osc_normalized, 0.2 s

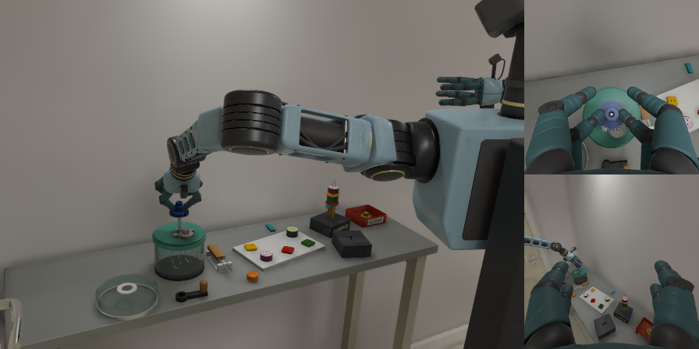R 420 -48 477, 40 91 -7, 92 -40 2, 112, tips 19 -66 131, 19 66 131, -19 66 131, -19 -66 131. L 395 622 191, 63 10 -77, 16 -99 0, 40, tips 19 28 131, 19 -28 131, -19 -16 132, -19 17 132. Base. Camera -729 581 648, 94 -14 -33, -13 -99 5

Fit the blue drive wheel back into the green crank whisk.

[0.000, 0.000, 0.000, 0.000, 0.000, 0.000, -1.00, 0.000, 0.000, 0.000, 0.000, 0.000, 0.000, 0.000, 0.000, 0.000, 0.000, 0.000, 0.000, -0.001, -0.002, -0.026, 0.000, 0.000, 0.000, 0.28, 0.000, 0.000, 0.000, 0.000, 0.000, 0.000, 0.000, 0.000, 0.000, 0.000, 0.000, 0.000, 0.000, 0.000, 0.000]
